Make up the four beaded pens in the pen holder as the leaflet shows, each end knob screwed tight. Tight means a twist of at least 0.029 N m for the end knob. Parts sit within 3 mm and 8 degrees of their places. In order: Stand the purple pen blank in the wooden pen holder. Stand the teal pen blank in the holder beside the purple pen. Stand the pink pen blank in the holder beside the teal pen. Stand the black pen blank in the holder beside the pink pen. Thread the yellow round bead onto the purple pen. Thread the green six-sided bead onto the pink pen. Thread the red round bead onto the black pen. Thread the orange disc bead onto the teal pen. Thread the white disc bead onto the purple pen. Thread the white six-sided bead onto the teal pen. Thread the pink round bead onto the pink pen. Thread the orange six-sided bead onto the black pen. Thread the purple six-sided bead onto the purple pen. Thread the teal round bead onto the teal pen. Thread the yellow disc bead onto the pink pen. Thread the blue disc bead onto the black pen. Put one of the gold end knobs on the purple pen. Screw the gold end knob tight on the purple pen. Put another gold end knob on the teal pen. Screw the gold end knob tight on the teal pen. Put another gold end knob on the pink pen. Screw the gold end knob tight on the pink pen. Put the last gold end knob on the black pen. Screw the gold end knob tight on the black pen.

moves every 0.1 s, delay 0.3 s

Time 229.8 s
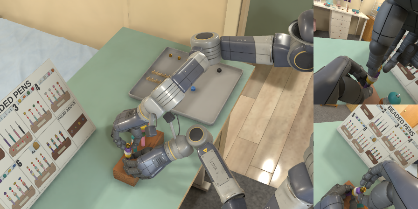C544 R478739453500600501401500517016t515531625i524562625m506563626r490541562l479540556e540702520 L477757452432557546556500583006t516464624i521444625m504442625r488448622l473447609e558749383

R500500500499457500500r500500502
R500500500499457500500
R501500499499456500500r500499501
R501501500499454500500
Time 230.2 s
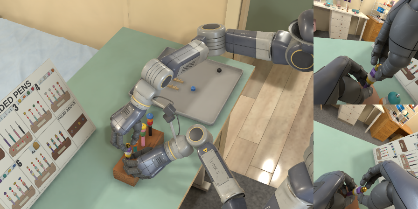C544 R478739453500600501421501439016t515531625i524562625m506562625r490541564l479539559e545702530 L477757452432557546556500583006t515464624i521444625m504442626r488448622l473447609e558749383

R500501500499453500500e482488466
R501500499499468501500
R501499499500488501500
hold
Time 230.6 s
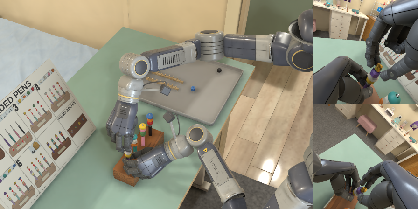C544 R478739453500600500476500403016t515531625i524562625m506562625r490540566l479539559e542704524 L477757452432557546556500583006t515464624i521444625m504442626r488448622l473447609e558749383

hold
Rt500505499i500497500m500498500
R500500500500503500500t500506499i500495500m500496500
R500500500501521500500
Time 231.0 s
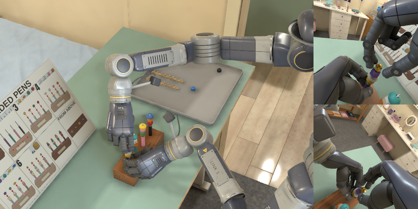C544 R478739453500600500504500400016t515531625i524562625m506562625r490540566l479539559e539701517 L477757452432557546556500583006t515464624i521444625m504442626r488448622l473447609e558749383

R501501500501540500500t500504500i500495500m500496500e514506530
R502501501500547500500t500498500i500499500m500496500
R503501500499546500500m500496500
R502501499499545500500i500501499m500496500e506500511 Lt501487496m500507497
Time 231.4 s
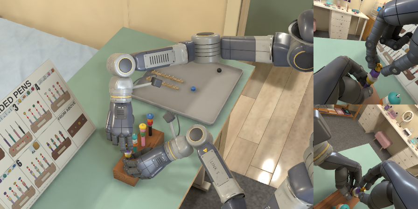C544 R477739453500600500498500400009t515535624i524559625m506559625r490540566l479539559e540702520 L477757452432557546556500583006t515464624i521444625m504442625r488448622l473447609e558749383

R501500499500545500500t501500500i500499500m500501500 Lt501485495i499508497
R501500499500545500500t501505499i500497499m500499499r500500499l500500499 Lt501483494i499509497m500508497
R501500499500547500500r500500497l500500498
R501501499500549500500e485491474
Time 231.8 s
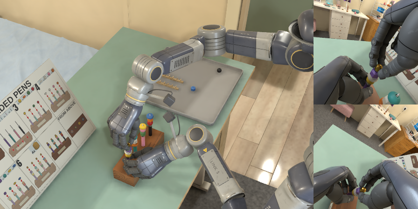C544 R478739453500600501436501423008t514533624i524557626m506555625r490540566l479539559e545702530 L477757452432557546556500583006t515464624i521444625m504442626r488448622l473447609e558749383

R501500499500552500500r500500497l500500498 Lm501508496
R500500499501555500500r500501498l500501498
R500500499501556500500e483493447
R501500500501556500500
